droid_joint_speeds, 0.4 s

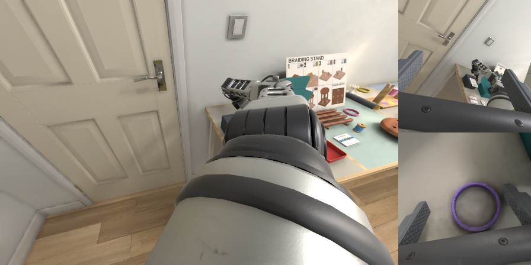R joints -22 77 10 48 -134 82 107, 110 -807 31, -54 -41 -73, -60 80 0, 103. L joints 56 49 12 126 -61 75 30, 300 171 512, 30 -95 -7, -85 -30 42, 110. Torso joints 386. Base. Head -65 41. Camera 76 -76 467, 32 -68 -66, -91 -42 0

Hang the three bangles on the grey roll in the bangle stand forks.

[0.24, -0.07, -0.20, -0.09, -0.07, -0.05, -0.01, 0.06, 0.00, 0.00, 0.00, 0.00, 0.00, 0.00, 0.00, 0.00, 0.000, 0.000, 0.000, 0.000, 0.00, 0.00]
